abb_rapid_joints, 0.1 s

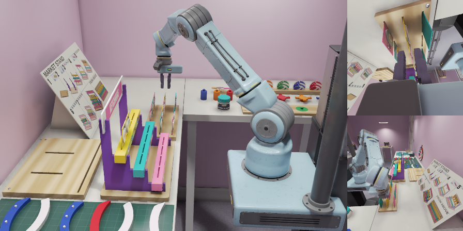R joints 28 44 -36 84 6 90 -8, 442 -385 940, 0 26 -97, -100 -1 0, 16. Torso joints 466. Base. Camera 308 1057 1498, 6 -90 -44, -100 -6 0
MoveAbsJ [27.7,43.5,-35.5,83.6,5.8,90.2,-7.9], vmax, fine, tool0;
g_MoveTo 16.0;
Set_torso [465.5];
Set_base [0.0,0.0,0.0];

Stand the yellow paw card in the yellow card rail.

MoveAbsJ [28.4,44.6,-35.1,83.2,6.6,89.4,-8.4], vmax, fine, tool0;
Set_base [0.0,0.2,0.0];
